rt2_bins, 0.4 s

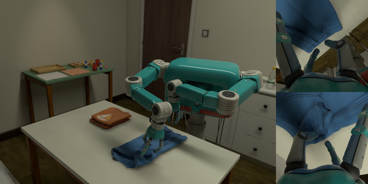R 543 -128 60, -2 -19 -98, 16 97 -19, 27, tips 0 -20 124, 96 0 108, 0 20 123, -92 0 112. L 259 -107 79, 0 1 -100, -39 -92 -1, 23, tips 0 18 123, 96 0 108, 0 -18 123, -90 0 114. Base. Camera 1397 164 655, -87 -37 -33, -41 91 3

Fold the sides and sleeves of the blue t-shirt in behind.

0 127 126 115 127 127 129 202 128 128 128 128 128 128 128 128 128 128 128 128 128 128 128 128 128 128 209 128 128 128 128 128 128 128 128 128 128 128 128 128 128 128
